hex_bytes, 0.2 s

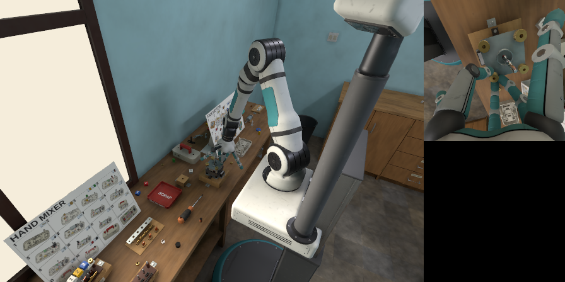R 70 837 934, -14 99 -2, 15 5 99, 14, tips 0 -16 147, 108 -35 134, 8 12 147, -8 13 147, -109 -35 133. Base. Camera 958, 1 60 80, 100 -2 0

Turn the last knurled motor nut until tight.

7FC7FD801774829C15FFF8008167F57BA8138387FD7F47F38087ED7F3844818832800800800
